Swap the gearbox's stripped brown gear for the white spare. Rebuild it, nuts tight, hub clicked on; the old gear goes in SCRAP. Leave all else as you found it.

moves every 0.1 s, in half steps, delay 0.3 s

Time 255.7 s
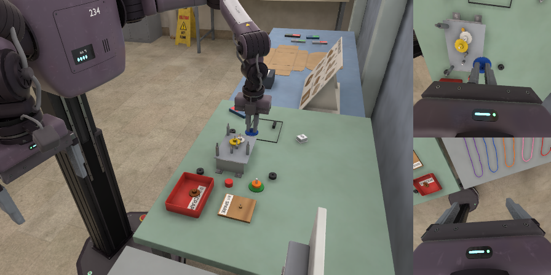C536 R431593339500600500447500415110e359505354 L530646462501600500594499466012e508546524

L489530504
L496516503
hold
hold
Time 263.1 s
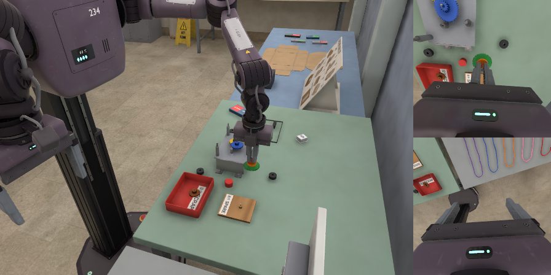C536 R431593339500600500447500415110e359505354 L529655435500600500594500466006e509552500

L461508568
L470522550
L482526527
L495522511
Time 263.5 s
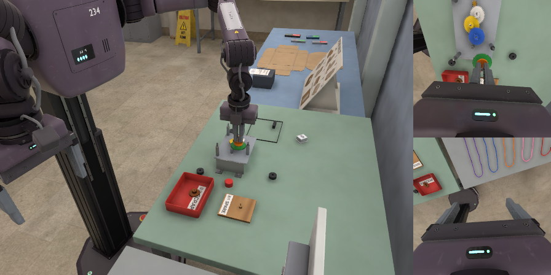C536 R431593339500600500447500415110e359505354 L519648452500600500594500466006e509547519

L498514504
hold
hold
hold
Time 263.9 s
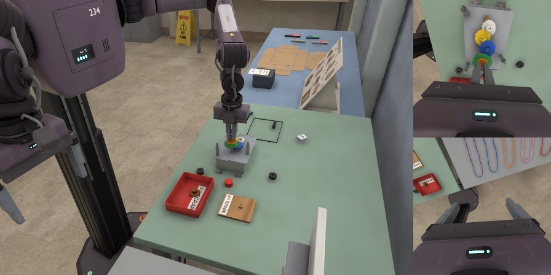C536 R431593339500600500447500415110e359505354 L515653459500600500594500466006e508549524

L498498504
L498502504
L499504502
L499508502
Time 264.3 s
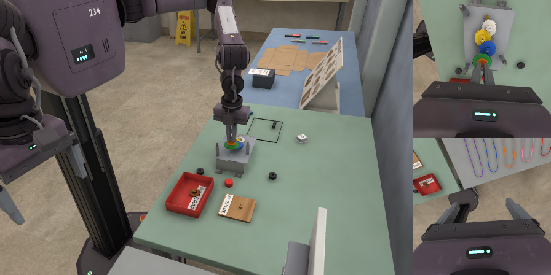C536 R431593339500600500447500415110e359505354 L515653459500600500594500466006e508550524

L499508502
L498508504
L496508503
L496510503
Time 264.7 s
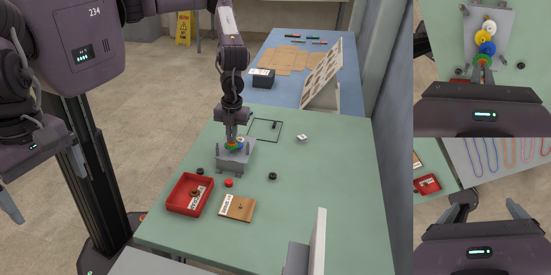C536 R431593339500600500447500415110e359505354 L515654459500600500594500466006e508550524

L499508502
L499502502500500500500
hold
hold
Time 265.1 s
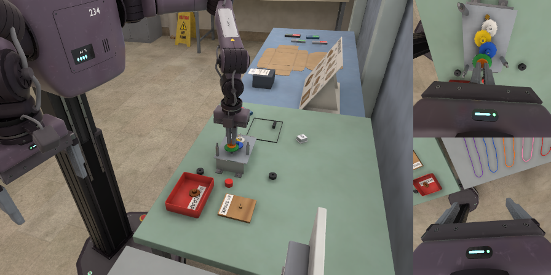C536 R431593339500600500447500415110e359505354 L515657459500600500594500466006e508551524

L499498502500500500518
hold
hold
hold
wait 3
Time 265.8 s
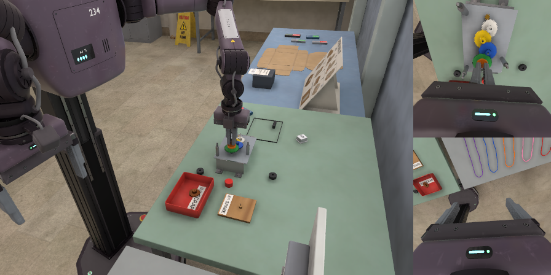C536 R431593339500600500447500415110e359505354 L515657459500600500594500466010e508552523

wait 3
L496482503
L498466504
L509458513
L520460528
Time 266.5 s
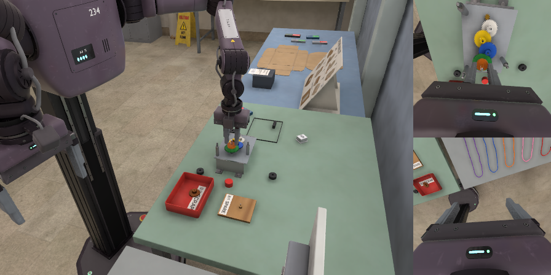C536 R431593339500600500447500415110e359505354 L515657459500600500594500466024e508551523

L538470548
L555486568e486488546
L566500578e486488542
L568508579
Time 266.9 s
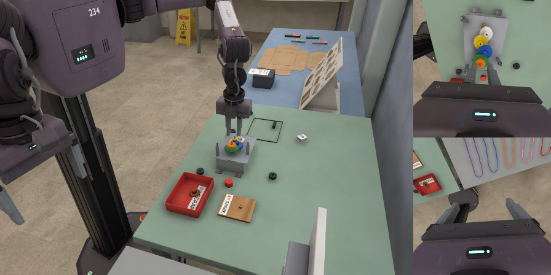C536 R431593339500600500447500415110e359505354 L518648463500600500594500466024e507548528

L568512579
L564518577
L564522577
L562526576
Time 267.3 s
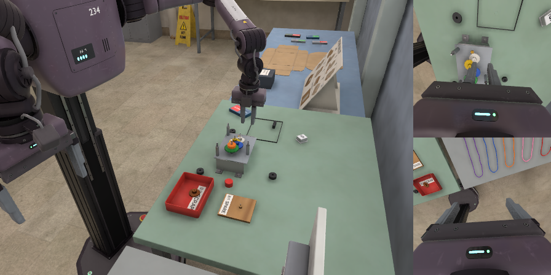C536 R431593339500600500447500415110e359505354 L531648477500600500594500466024e504546538

L563530574
L561534574
L559540570e512514477
L554546565
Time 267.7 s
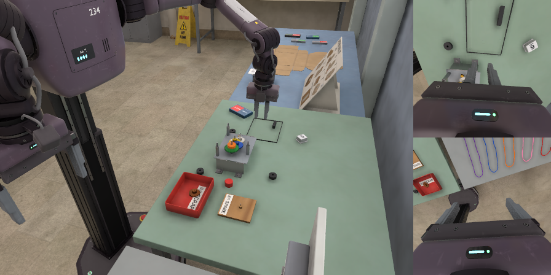C536 R431593339500600500447500415110e359505354 L547654496500600500594500466024e501548543

L545546552
L530546538e509542469
L514538521
L502526510
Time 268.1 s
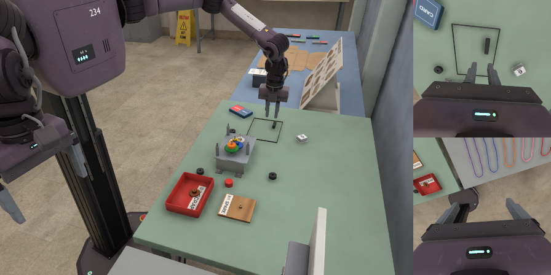C536 R431593339500600500447500415110e359506354 L560664511500600500594500466024e503552539

L499510502
L498502499
hold
hold
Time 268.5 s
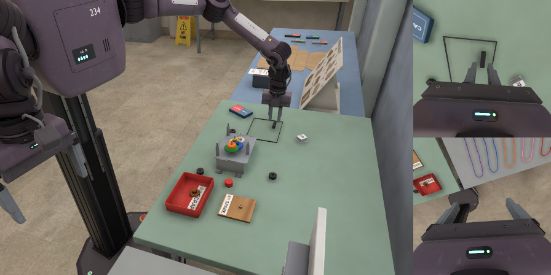C536 R431593339500600500447500415110e359505354 L564671515500600500594500466024e504559535

hold
hold
hold
L496496498
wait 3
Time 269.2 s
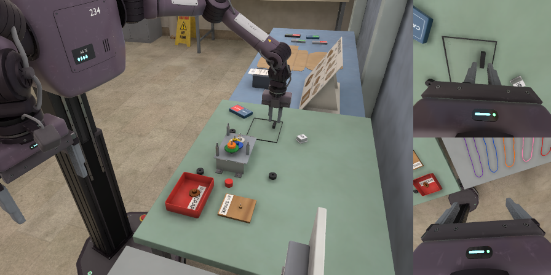C536 R431593339500600500447500415110e359505354 L564672515500600500594500466024e504559534

L499514502
L499528502
L497530501
L497522501
L496512500
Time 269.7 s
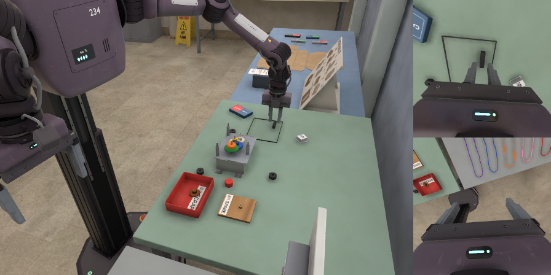C536 R431593339500600500447500415110e359505354 L564672515500600500594500466024e504560534

hold
hold
L496498503500500500476
hold
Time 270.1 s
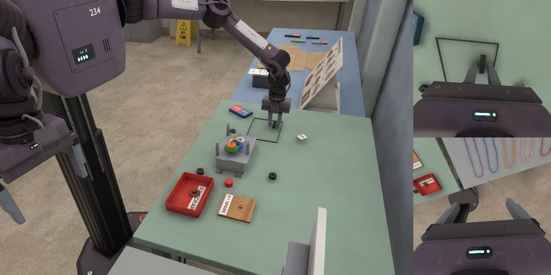C536 R431593339500600500447500415110e359505354 L564678515500600500594500466024e505563531

L497498501
hold
hold
hold
hold
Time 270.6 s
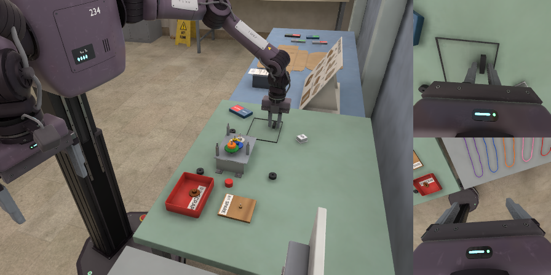C536 R431593339500600500447500415110e359505354 L564678515500600500594500466024e505563531

hold
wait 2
L496480500
L495458497
L486434484
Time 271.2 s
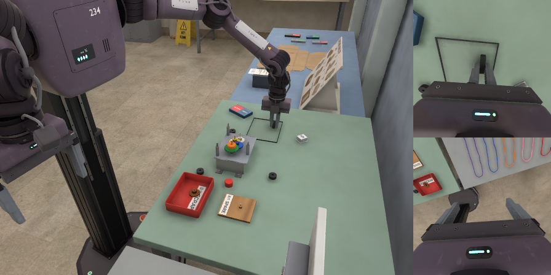C536 R431593339500600500447500415110e359505354 L564678515500600500594500466011e505563531

L473418469
L459416452
L449424441
L445436432e497470510
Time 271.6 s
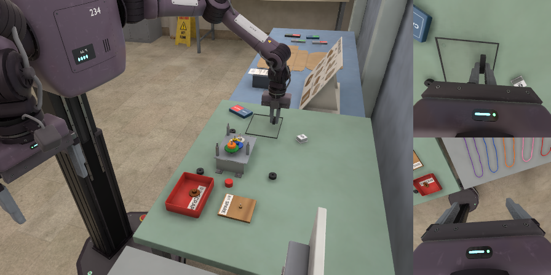C536 R431593339500600500447500415110e359505354 L563670514500600500594500466011e504558536

L441446426
L438456424
L437464421
L435474420
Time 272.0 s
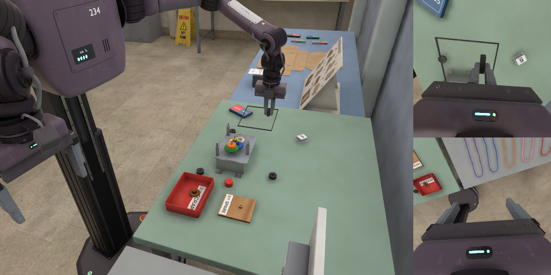C536 R431593339500600500447500415110e359505354 L555655503501600500594499466011e501550543

L435482420
L442496428e516500459
L455510444e516502459
L472520466e512504468
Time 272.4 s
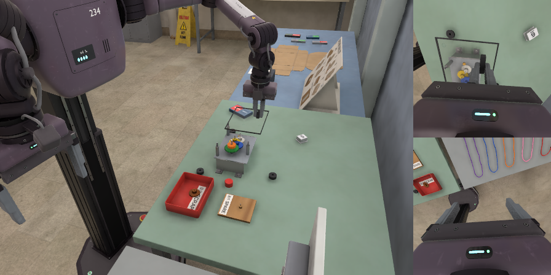C536 R431593339500600500447500415110e359506354 L540646484500600500594500466011e502548541

L487522487e507510481
L496512500
L498502504
hold
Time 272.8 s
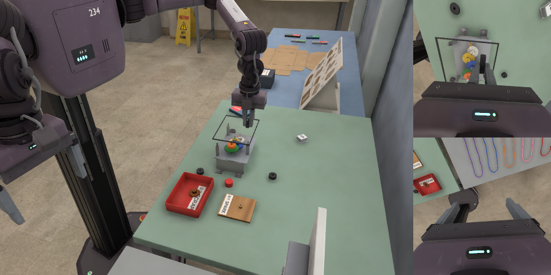C536 R431593339500600500447500415110e359505354 L530648471500600501594500466011e505548534

hold
hold
L500500500
L500502500
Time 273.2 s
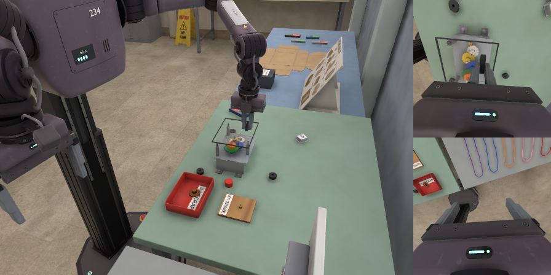C536 R431593339500600500447500415110e359506354 L530650471500600500594500466011e505549533

L497506501
L496508503
L497508501
L499508502
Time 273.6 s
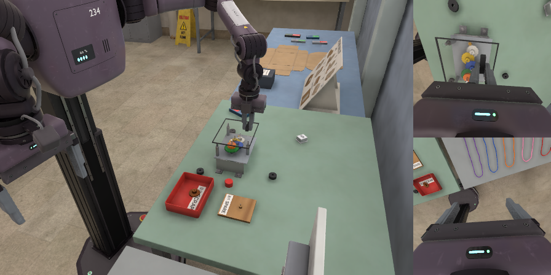C536 R431593339500600500447500415110e359506354 L530650471500600500594500466011e506549533

L499508502
L497508501
L497508501
L497510501
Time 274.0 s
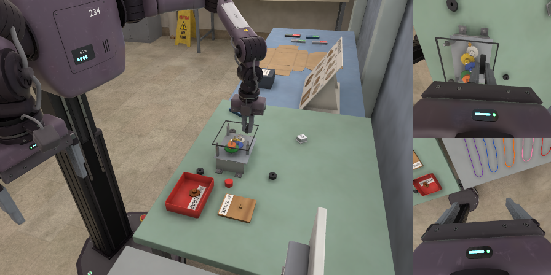C536 R431593339500600500447500415110e359506354 L530653471500600500594500466011e506550533

L499510502
L499508502
hold
hold
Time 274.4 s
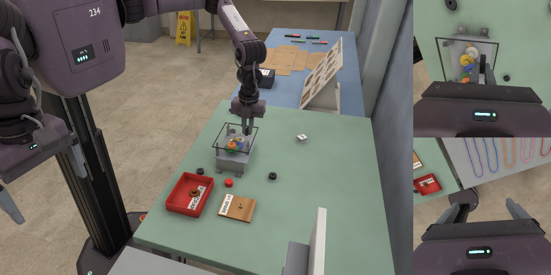C536 R431593339500600500447500415110e359506354 L530655471500600500594500466011e506551532

hold
hold
L497500501500500500513
hold
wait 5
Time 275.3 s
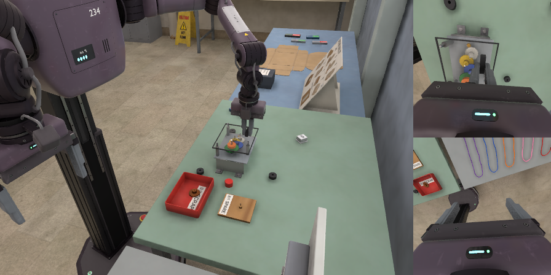C536 R431593339500600500447500415110e359506354 L530656471500600500594500466011e506552532

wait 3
L498498504
hold
L499500502
L499500502
hold
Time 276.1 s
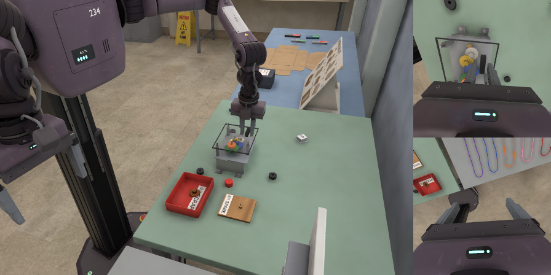C536 R431593339500600500447500415110e359506354 L530656471500600500594500466024e506552532

L499496502
L499482502
L496466503498500499514
L496452509
L494448521500500500500
L486462542
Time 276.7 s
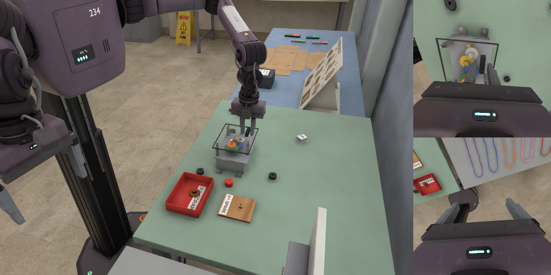C536 R431593339500600500447500415110e359506354 L530655471500600500594500466024e506551532

L478486565
L477512580e469502563
L476532587e465504561
L476546584
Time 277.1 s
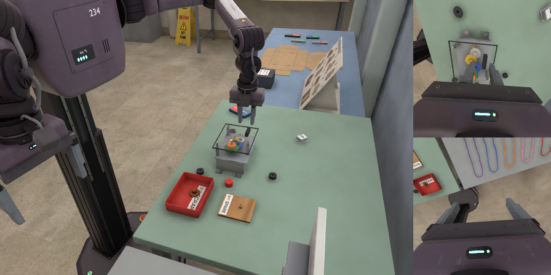C536 R431593339500600500447500415110e359506354 L529645475500600500594500466038e503548540

L477556578
L479564568
L481570560
L486566545
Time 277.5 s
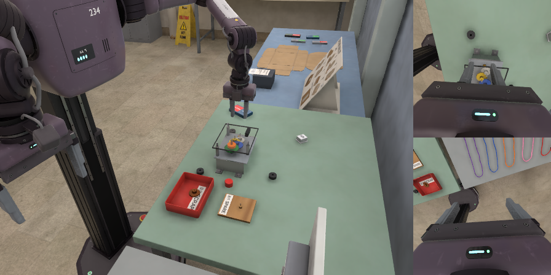C536 R431593339500600500447500415110e359505354 L524651493500600500594500466038e495549554

L492556529
L494540513
L496526504
L497512501
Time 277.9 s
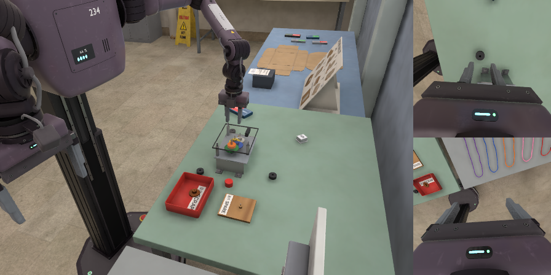C536 R431593339500600500447500415110e359505354 L520666506500600500594500466038e490553559

hold
L497498501
hold
L497500501
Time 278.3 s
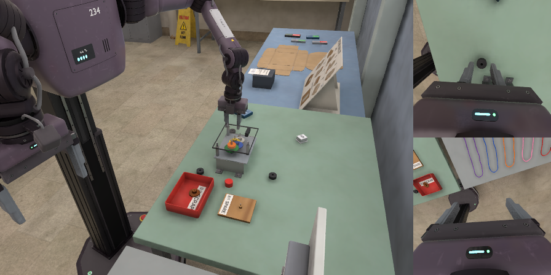C536 R431593339500600500447500415110e359505354 L520673508500600500594500466038e491555557

L496512498
L496526498
L496526500
L497520501
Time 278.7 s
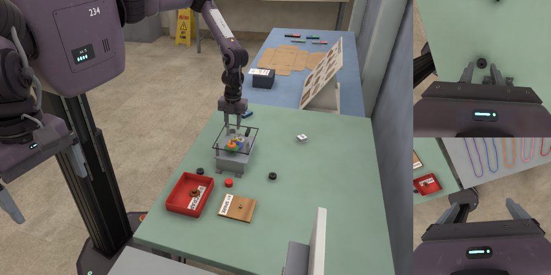C536 R431593339500600500447500415110e359505354 L519673508500600500594500466038e491555558

L497512501
hold
hold
L498498499500500500462
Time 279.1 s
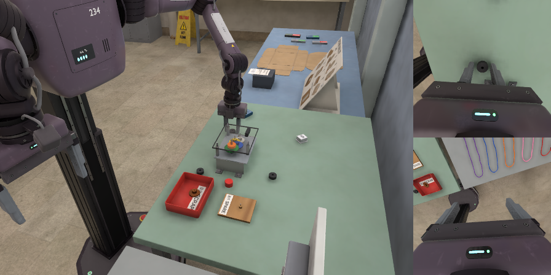C536 R431593339500600500447500415110e359505354 L519678508500600500594500466038e493557555

hold
hold
L499498502
hold
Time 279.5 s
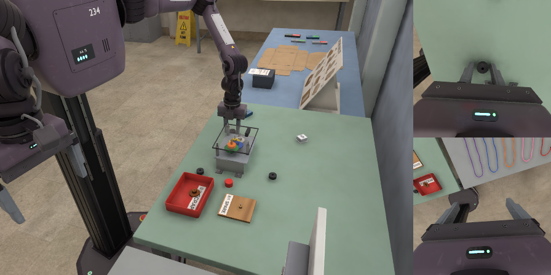C536 R431593339500600500447500415110e359505354 L519679508500600500594500466038e493557555

hold
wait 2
L497482501500496500500
L498464499500486500500
L497446496500456500500
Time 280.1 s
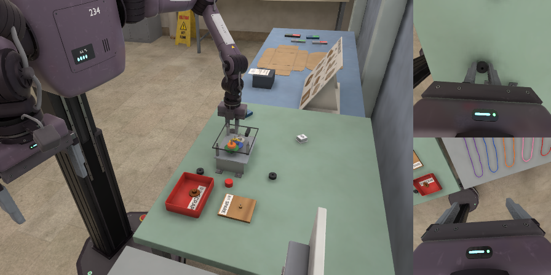C536 R431593339500600500447500415110e359505354 L519679508500600500594500466025e493557555

L495432493500426500500
L495426488500408500500
L493428483500402500500
L489434472502400501500
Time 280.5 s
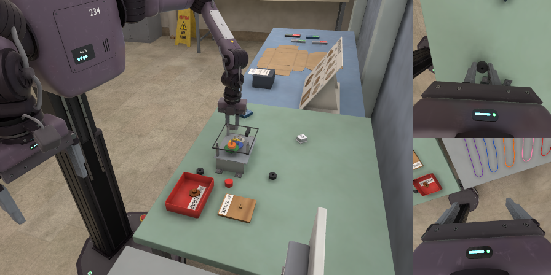C536 R431593339500600500447500415110e359505354 L519672507500600500598500482025e491555558

L489438463502398501500
L486448453500400500500e521490481
L482460446500402500500e528490471
L481478444500410500500e531500464
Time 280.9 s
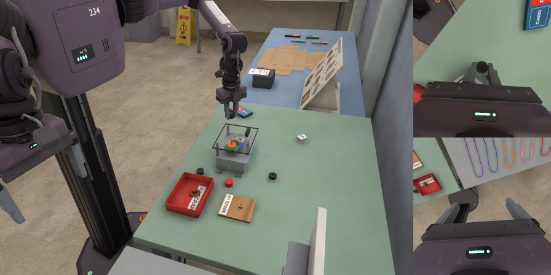C536 R431593339500600500447500415110e359505354 L518657504500600500586500551025e487553562

L482500446499426502500e533504461
L488514465499454502500
L496518487498482499500
L496512498498496499500
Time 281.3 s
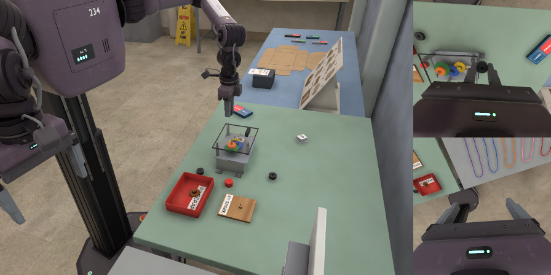C536 R431593339500600500447500415110e359505354 L515648492501600500530499595025e492551557

hold
hold
hold
hold
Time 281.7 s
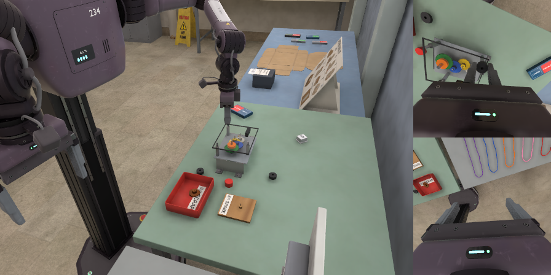C536 R431593339500600500447500415110e359505354 L513651487500600500510500600025e495552553

hold
hold
L500498500
hold
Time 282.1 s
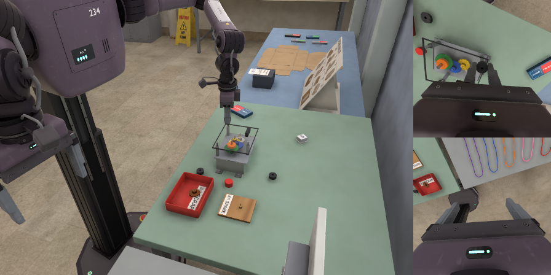C536 R431593339500600500447500415110e359505354 L513651487500600500510500600025e495552553

hold
L497500501
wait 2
L499502502
L499504502
L499506502
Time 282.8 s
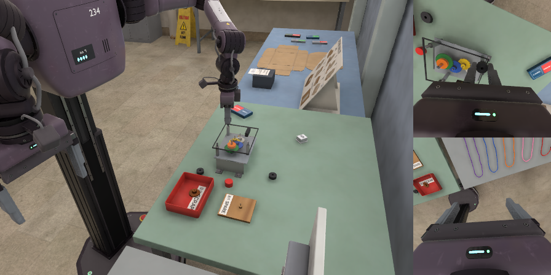C536 R431593339500600500447500415110e359505354 L513651487500600500510500599025e495552552

L497508501
L497508501
L499508502
L497510501
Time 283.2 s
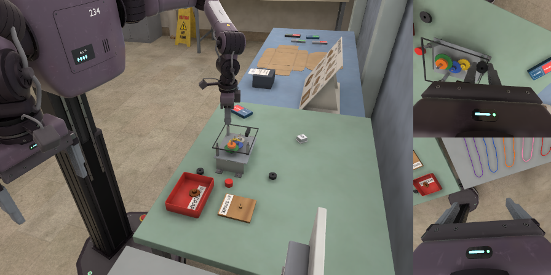C536 R431593339500600500447500415110e359505354 L514652487500600500510500599025e495553552

L497508501
hold
hold
L497500501500548500500
